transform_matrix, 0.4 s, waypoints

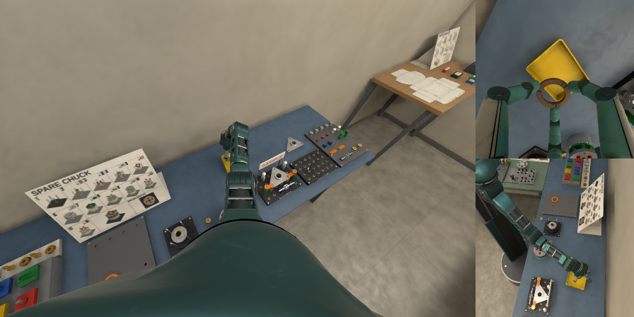R 641 126 109, 0 0 -100, -63 -77 0, 53, tips 0 -37 152, 29 17 152, -29 17 152. Base. Head 8 54. Camera 102 10 836, 58 8 -81, 14 -99 0
matrix: 0.773 -0.635 0.004 0.641 -0.635 -0.773 -0.003 0.126 0.005 0.000 -1.000 0.109; gripper: 0.053; thumb: 0.000 -0.037 0.152; index: 0.029 0.017 0.152; middle: -0.029 0.017 0.152
base: 0.000 0.000 0.000
head: 0.139 0.951

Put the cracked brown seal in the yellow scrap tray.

matrix: 0.771 -0.636 0.005 0.641 -0.636 -0.771 -0.003 0.127 0.005 -0.001 -1.000 0.071; gripper: 0.038; thumb: 0.000 -0.029 0.150; index: 0.020 0.012 0.149; middle: -0.020 0.012 0.149
head: 0.138 0.951
